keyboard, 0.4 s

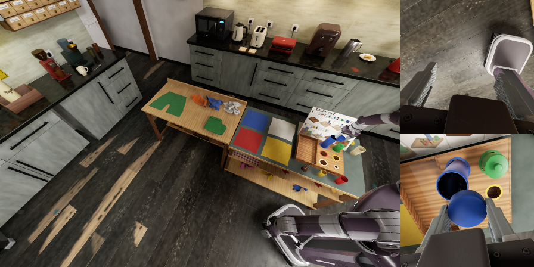R 1123 1057 665, 0 100 0, 88 0 -47, 55. L 351 949 39, 0 100 0, 88 0 47, 94. Base. Camera 1286, -2 82 57, 100 3 0

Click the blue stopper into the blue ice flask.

R> a5 f7 w29 q1 x10
